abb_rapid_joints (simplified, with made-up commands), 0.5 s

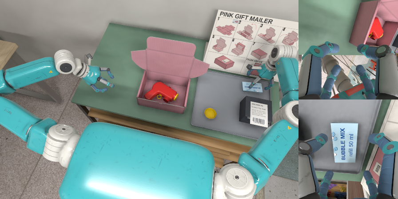R joints 78 56 -70 48 -89 87 -135, 600 -447 885, 1 0 -100, 79 -61 0, 94, tips 0 -54 123, 53 0 123, 0 54 123, -53 0 123. L joints 48 95 -35 133 -67 56 25, 362 251 985, 20 -54 -82, 86 -30 41, 47, tips 0 30 123, 30 0 124, 0 -30 123, -31 0 124. Torso joints 382. Base. Camera -26 -52 1723, 42 12 -90, 24 -97 -2
T_ROB_R: MoveAbsJ [77.8,55.8,-69.7,47.6,-88.7,87.3,-134.7], v10, fine, tool0;
T_ROB_R: g_MoveTo 94.0;
T_ROB_R: Set_thumb [0.0,-53.7,123.2];
T_ROB_R: Set_index [53.5,0.0,123.5];
T_ROB_R: Set_middle [0.0,53.7,123.2];
T_ROB_R: Set_ring [-53.0,0.0,123.5];
T_ROB_L: MoveAbsJ [47.6,95.4,-34.8,133.5,-67.1,56.3,25.1], v10, fine, tool0;
T_ROB_L: g_MoveTo 46.8;
T_ROB_L: Set_thumb [0.0,30.3,123.1];
T_ROB_L: Set_index [30.3,0.0,123.5];
T_ROB_L: Set_middle [0.0,-30.0,123.1];
T_ROB_L: Set_ring [-30.8,0.0,123.5];
Set_torso [382.2];
Set_base [0.0,0.0,0.0];

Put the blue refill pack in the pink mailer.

T_ROB_R: MoveAbsJ [73.3,55.1,-70.0,49.3,-89.0,82.7,-133.3], v100, fine, tool0;
T_ROB_R: g_MoveTo 93.9;
T_ROB_R: Set_thumb [0.0,-53.9,123.2];
T_ROB_R: Set_index [53.3,0.0,123.2];
T_ROB_R: Set_middle [0.0,54.0,123.2];
T_ROB_R: Set_ring [-53.4,0.0,123.4];
T_ROB_L: g_MoveTo 46.7;
T_ROB_L: Set_thumb [0.0,30.4,123.7];
T_ROB_L: Set_index [30.2,0.0,123.6];
T_ROB_L: Set_middle [0.0,-29.7,123.0];
T_ROB_L: Set_ring [-31.2,0.0,123.6];
